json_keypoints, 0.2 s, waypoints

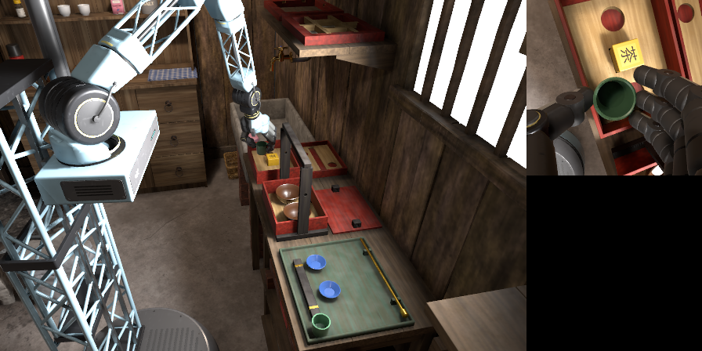R 504 567 160, 20 34 -92, 97 -21 13, 45, tips 0 -34 176, 30 30 178, 0 34 178, -30 30 178. Base. Camera 449 -827 937, 4 83 -56, 100 -5 -1
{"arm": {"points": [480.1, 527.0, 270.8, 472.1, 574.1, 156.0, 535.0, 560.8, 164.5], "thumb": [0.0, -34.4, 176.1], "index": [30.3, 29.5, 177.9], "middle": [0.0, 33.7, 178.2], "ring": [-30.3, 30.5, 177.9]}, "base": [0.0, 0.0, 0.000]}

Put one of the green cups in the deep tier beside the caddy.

{"arm": {"points": [499.1, 577.5, 255.1, 495.1, 623.8, 141.7, 544.1, 617.3, 148.3], "thumb": [0.0, -32.3, 175.8], "index": [30.3, 29.4, 177.9], "middle": [0.0, 29.2, 177.4], "ring": [-30.3, 30.3, 177.9]}}
